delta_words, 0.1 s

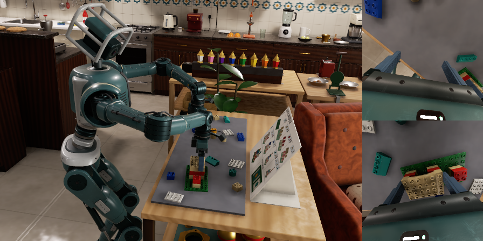R 111 737 1276, 1 100 0, -7 0 -100, 94. L 98 699 1548, 0 100 0, 42 0 -91, 107. Base. Camera 811, 1 39 92, 100 -3 0

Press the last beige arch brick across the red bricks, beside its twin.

R down 2 open 13 L right 2 up 2 away 22 cw 5 close 40 B500500500
